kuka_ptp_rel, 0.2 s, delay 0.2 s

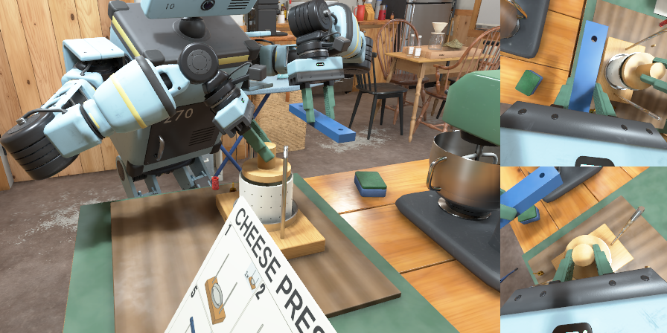R joints 110 40 -60 115 -105 79 24, 544 -95 191, 43 45 -78, 72 -69 0, 35. L joints 127 25 -70 103 81 -99 -124, 535 66 226, 35 -12 -93, -34 -94 0, 37. Torso joints 355. Base. Camera 1060 -555 476, -71 57 -42, 63 78 0

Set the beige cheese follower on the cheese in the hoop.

R: PTP_REL {A1 -1.19, A2 0.37, A3 -0.39, A4 0.61, A5 -1.06, A6 -0.81, A7 0.07}
R: GRIP(0.0)
L: GRIP(27.3)
